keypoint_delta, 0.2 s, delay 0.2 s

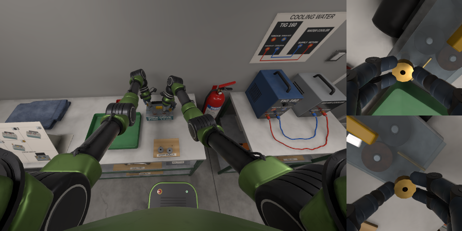R -23 762 543, 8 99 7, 72 -10 69, 17, tips 0 -19 144, 12 15 145, -12 16 146. L -188 760 589, -5 100 7, 54 9 -84, 17, tips 0 18 144, 12 -17 145, -12 -16 145. Base. Head 0 57. Camera 1724, 0 84 54, 100 0 0

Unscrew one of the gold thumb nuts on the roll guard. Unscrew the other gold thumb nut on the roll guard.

R506499498509499506466502499t500514495i500492498m500491497 L499499501492499512509501487t500485494i500512496m500510496 B500500500 E499499
